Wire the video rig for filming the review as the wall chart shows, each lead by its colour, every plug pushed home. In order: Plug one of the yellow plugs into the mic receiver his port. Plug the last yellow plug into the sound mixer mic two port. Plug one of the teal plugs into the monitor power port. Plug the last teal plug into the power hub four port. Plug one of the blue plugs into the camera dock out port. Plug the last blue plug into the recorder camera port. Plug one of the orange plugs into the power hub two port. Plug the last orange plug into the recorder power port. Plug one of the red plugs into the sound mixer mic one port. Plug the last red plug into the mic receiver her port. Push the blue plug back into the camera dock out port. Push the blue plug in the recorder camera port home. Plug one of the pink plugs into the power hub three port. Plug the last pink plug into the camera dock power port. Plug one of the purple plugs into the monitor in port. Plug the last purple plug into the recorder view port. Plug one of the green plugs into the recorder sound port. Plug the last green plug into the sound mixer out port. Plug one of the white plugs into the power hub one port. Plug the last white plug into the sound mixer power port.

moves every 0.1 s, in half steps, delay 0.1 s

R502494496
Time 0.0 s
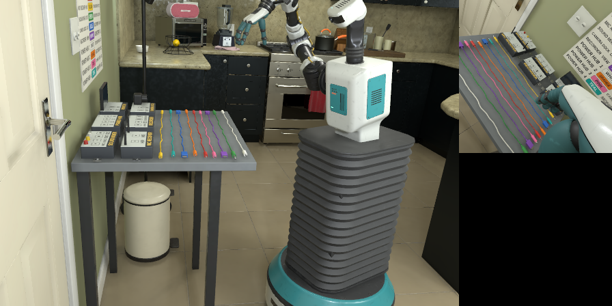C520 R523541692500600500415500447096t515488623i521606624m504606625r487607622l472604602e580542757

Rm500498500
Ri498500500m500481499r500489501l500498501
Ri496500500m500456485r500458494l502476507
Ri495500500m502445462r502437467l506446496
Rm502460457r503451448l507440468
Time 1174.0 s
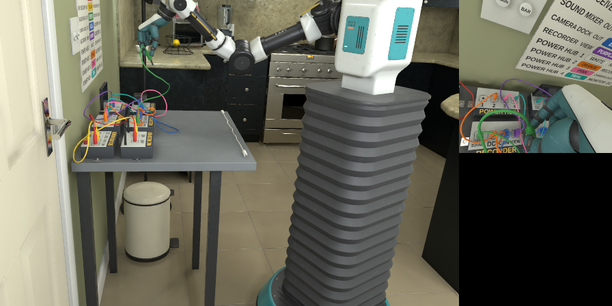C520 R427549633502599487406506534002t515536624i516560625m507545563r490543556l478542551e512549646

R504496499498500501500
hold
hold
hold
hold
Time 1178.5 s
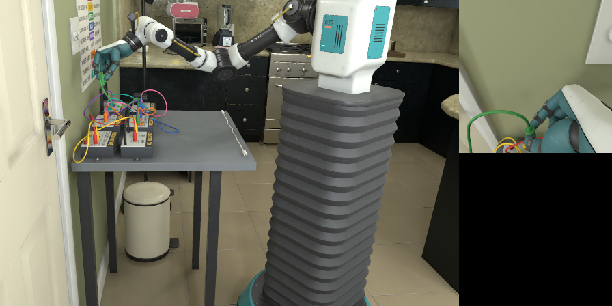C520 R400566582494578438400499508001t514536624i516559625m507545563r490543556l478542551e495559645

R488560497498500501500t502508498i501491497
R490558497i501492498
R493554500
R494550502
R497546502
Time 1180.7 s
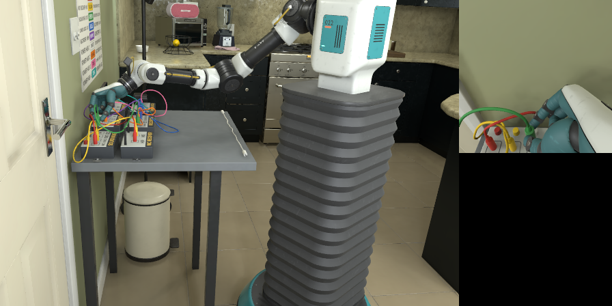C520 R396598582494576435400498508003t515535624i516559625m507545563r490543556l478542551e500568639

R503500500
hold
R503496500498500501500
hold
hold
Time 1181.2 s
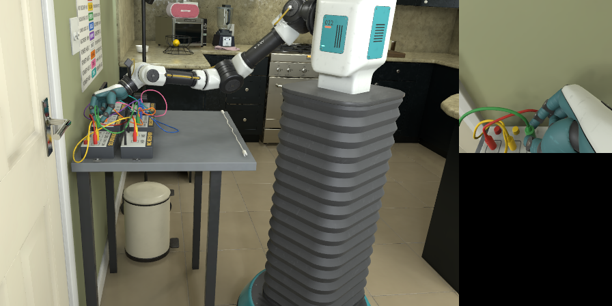C520 R396599582493574434400498508002t515535624i516559625m507545563r490543556l478542551e501568639

hold
R503494500502502499500t501511496i501489496
Rt501512496
R503494498500502497500
R503496498500502497500
R504494499
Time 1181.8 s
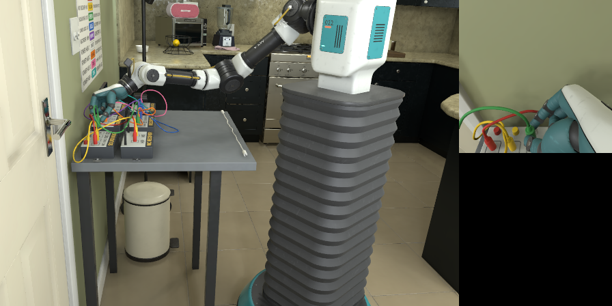C520 R395599583493575434400499509002t515536624i516559625m507545563r490543556l478542551e500568639

R504494499502502499500
hold
R503496500500502500500
R503496500
hold
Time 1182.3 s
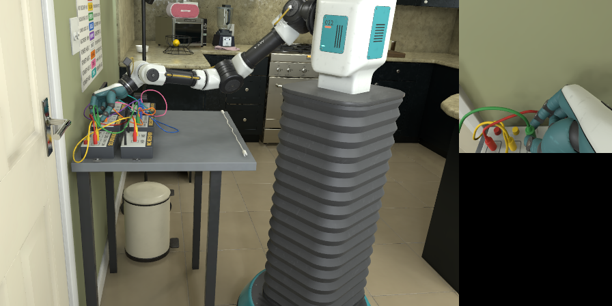C520 R395599582493575434401500510002t515536624i516559625m507545563r490543556l478542551e500568638

hold
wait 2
R503498498498498501500
R504502499
R504504499
R504506499
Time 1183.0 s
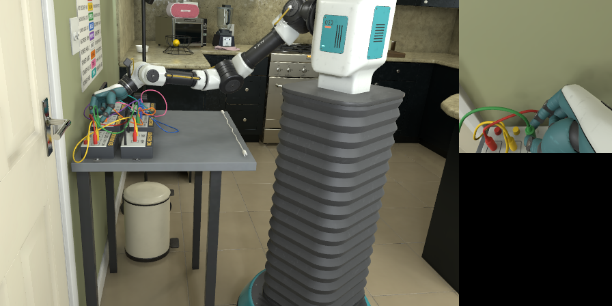C520 R396599582493575434400500510002t515536624i516559625m507545563r490543556l478542551e501568638

R503504500
R503504500
R503504500
R504506499
R503504500
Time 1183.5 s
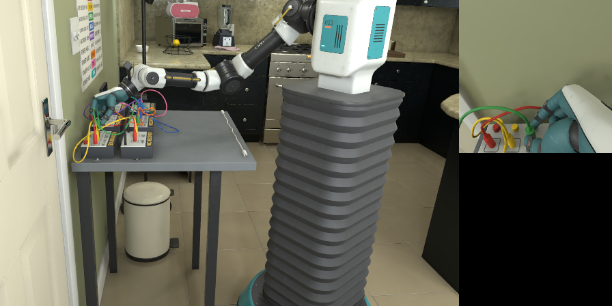C520 R396602582493575434400500510002t515536624i516559625m507545563r490543556l478542551e501568638

R503502500
hold
hold
R503502500
R503506500
R504510499
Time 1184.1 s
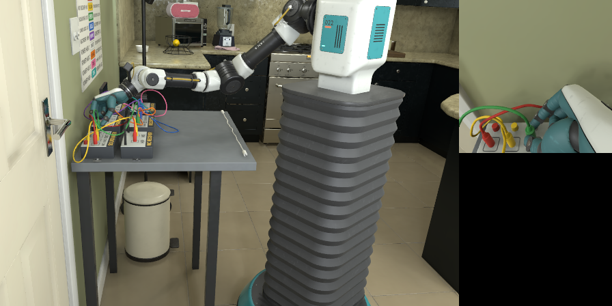C520 R396603582493575434400500510002t515536624i516559625m507545563r490543556l478542551e501569637

R506514501t501514495i502487495
R506516501t502517494i503484494
R507518502t502520493i503482493
R507514500t502522492i504479492
R507518500t502524490i504477490
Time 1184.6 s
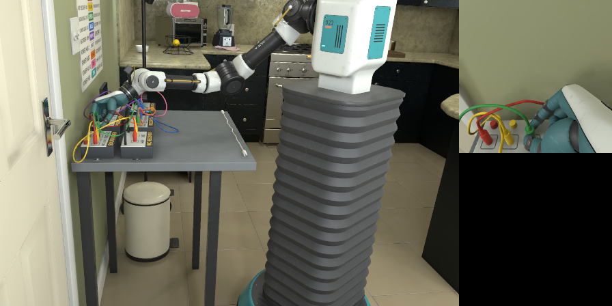C520 R396605583493574433400499510001t516536624i516559625m507545563r490543556l478542551e501569637

R506520498t502525489i503475489
R504522499
R506528498500500497500
R507530500
hold
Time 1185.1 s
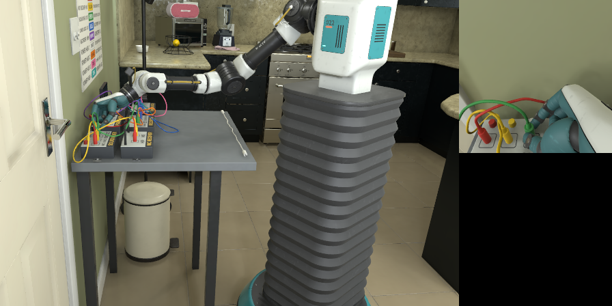C520 R396607583492574433401499510000t518538624i516560625m507545563r490543556l478542551e502569637

hold
hold
hold
R505502496
R502494496
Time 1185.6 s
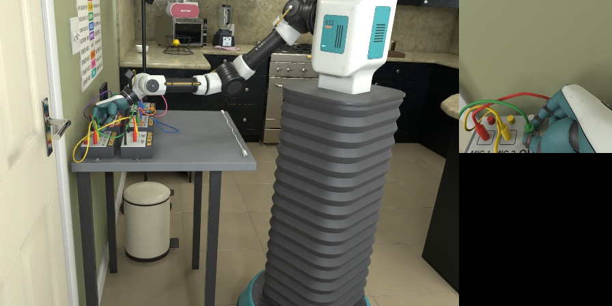C520 R396608583492574433401499510000t518538624i516560625m507545563r490543556l478542551e502570636

R501492494
hold
Rt500517493i503481493
R503494498t501519492i504479492
Rt501518493i504481492
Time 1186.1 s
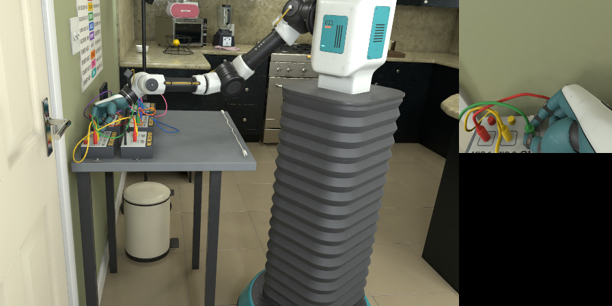C520 R396608583493574434401500510000t516537624i516560625m507545563r490543556l478542551e502570636

Rt501516494i503483493l500500501
Rt499506498i500491497m500499505r500498503l501498502
Rt499496500i499501500m499498510r500499505l501497507
Rt499492500i499504500m499499506r500498506l501498507
Rt500492501i499504500
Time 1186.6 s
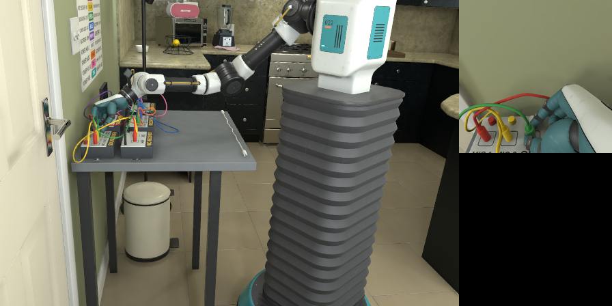C520 R396608582493574433400500510002t515536624i516561625m507544568r490541559l479540554e502569636

Ri499504500m500500502r500500502l500500502
Rt500498500i499502500m500499504r500500502l500500501
Rr500500502
Rt500501500i500499500m500500502r500500502l500500501
Rr500500502
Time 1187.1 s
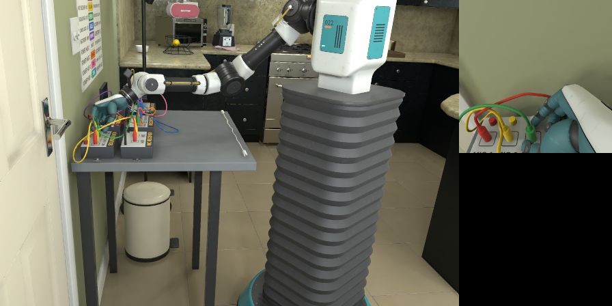C520 R396608582493574433400500510011t515528624i515565625m506543574r490541564l479539559e501569636

R504488505
R505476514
R505460524
R506450531
R506438531
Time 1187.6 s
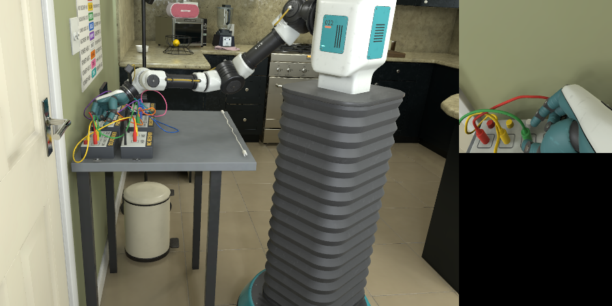C520 R396603585493574433401500510010t515529625i515564625m506543574r490541566l479539560e502569639

R507426525
R506418515
R505420506
R503434500
R502446499
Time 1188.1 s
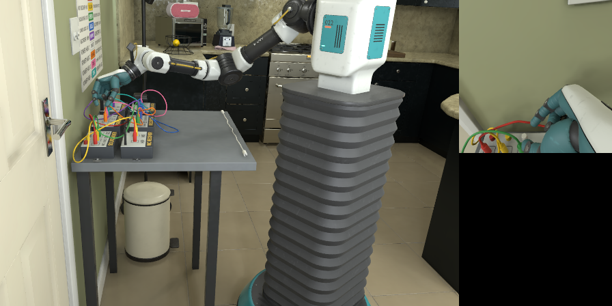C520 R397586590493574433401500510010t515529625i515564625m506543574r490541566l479539560e500563650

R503462498
hold
hold
R502496499
hold
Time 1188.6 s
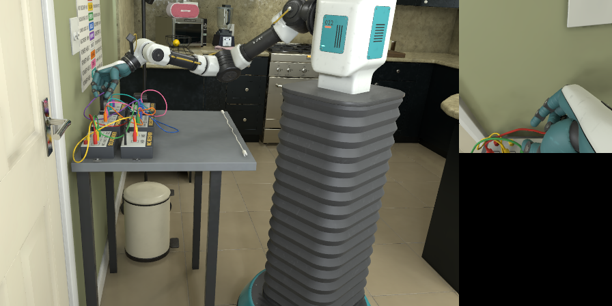C520 R397581590493574433400500510010t515529625i515564625m506543574r490541566l479539560e498560652

hold
B496503500
B486509500
B474517500
B463524500
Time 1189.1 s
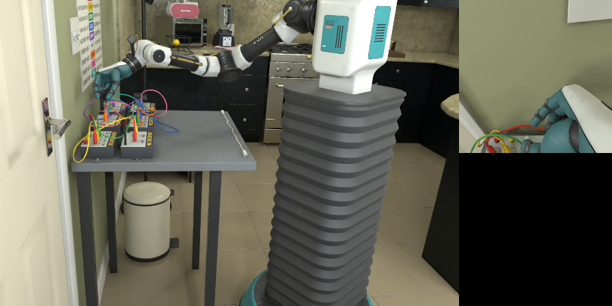C520 R399582590494574433400501510010t515529625i515564625m506543574r490541566l479539560e501560652

B454530499
B449533499
B447534499
B450533499
B455530499
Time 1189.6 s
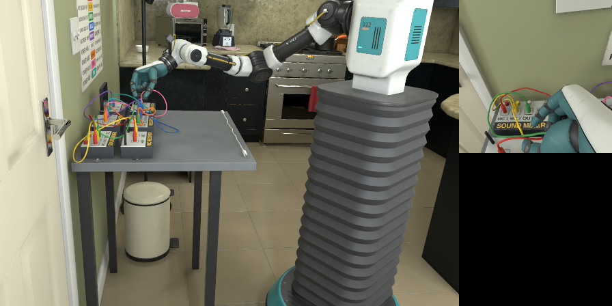C520 R431580597493574433401500510010t515529625i515564625m506543574r490541566l479539560e529560658

B463525500
B472518500
B484511500
hold
hold
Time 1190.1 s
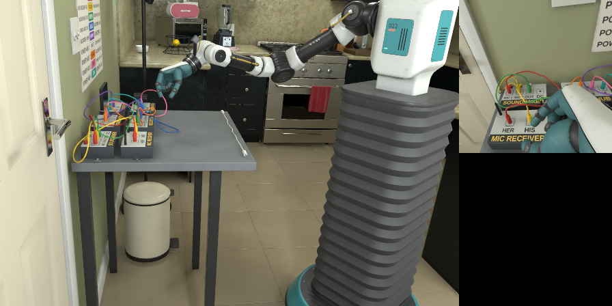C520 R448580600493574433401500510010t515529625i515564625m506543574r490541566l479539560e549560661

hold
hold
hold
hold
hold
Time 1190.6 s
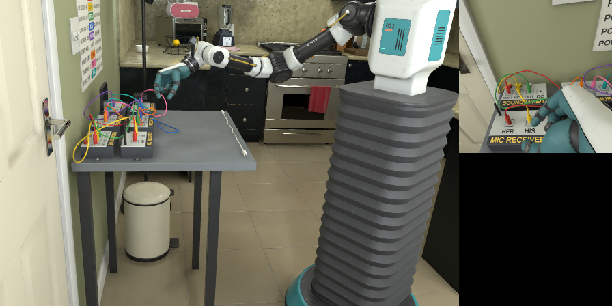C520 R447581599493574433401500510010t515529625i515564625m506543574r490541566l479539560e549560661

hold
hold
R524502495500498500500
R550508493500496500500
R577516489501492502500
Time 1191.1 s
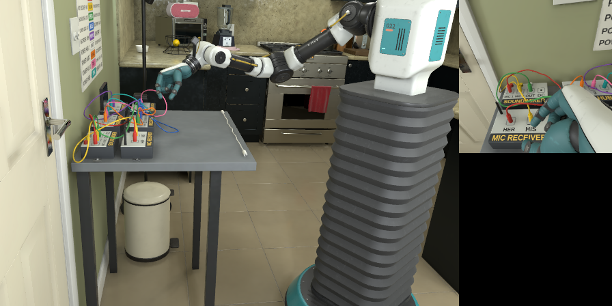C520 R449581599494574433400500509010t515529625i515564625m506543574r490541566l479539560e550560662

R592520488500490500500
R605524483500488500500
R610526482502488499500
R614526482502488499500
R614526482500486500500
